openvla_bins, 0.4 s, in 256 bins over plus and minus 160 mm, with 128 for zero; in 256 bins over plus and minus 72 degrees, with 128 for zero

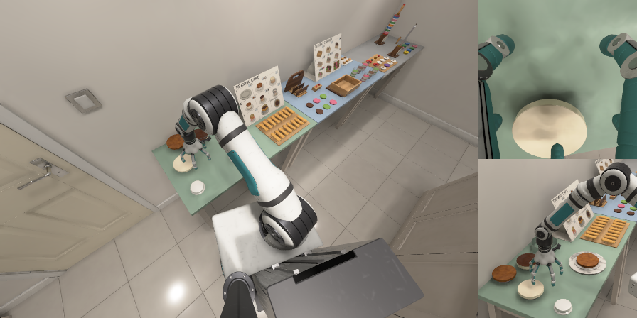R -257 -17 973, 0 54 84, -52 72 -46, 143, tips 0 -80 147, 76 -25 147, 47 64 147, -47 64 146, -76 -25 147. Base. Camera 888, 0 -54 -84

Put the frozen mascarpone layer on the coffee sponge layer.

66 141 117 128 122 118 232 128 128 128 128 128 128 128 128 128 128 128 128 128 128 128 128 128 128
